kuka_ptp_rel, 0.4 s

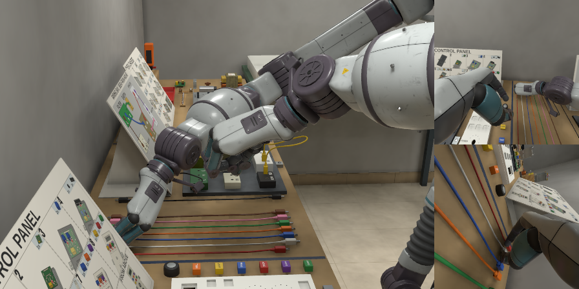R joints 63 9 -75 62 44 -25 -45, 840 183 18, 70 -1 -71, 2 100 2, 7, tips 21 38 153, 23 78 155, 9 55 93. L joints 87 76 -99 126 34 -42 106, 602 268 218, 18 -49 -85, -94 -34 -1, 11, tips 21 -36 153, 23 -81 155, 8 -55 93. Torso joints 560. Base. Camera 658 1147 582, -4 -94 -34, -100 5 0

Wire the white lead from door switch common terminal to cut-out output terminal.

R: PTP_REL {A1 0.03, A2 0.01, A3 0.02, A4 0.05, A5 -0.06, A6 -0.04, A7 0.04}
R: GRIP(0.5)
R: SET_thumb({thumb_x -0.1, thumb_y 5.5, thumb_z 0.5})
R: SET_index({index_x -0.3, index_y -2.7, index_z 0.1})
L: GRIP(11.2)
